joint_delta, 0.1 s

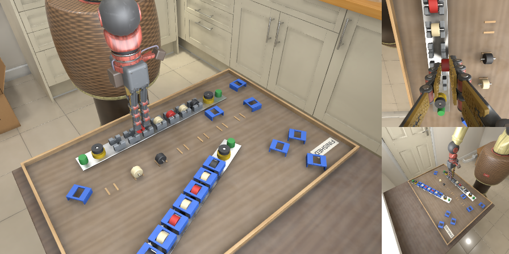R joints 33 18 44 94 0 24 71, 448 -268 84, 0 0 -100, 97 -23 0, 15. Torso joints 367. Base. Camera 940 -641 599, -48 57 -67, 78 63 -2

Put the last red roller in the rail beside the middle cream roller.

R485485510523508486508485 B500500500
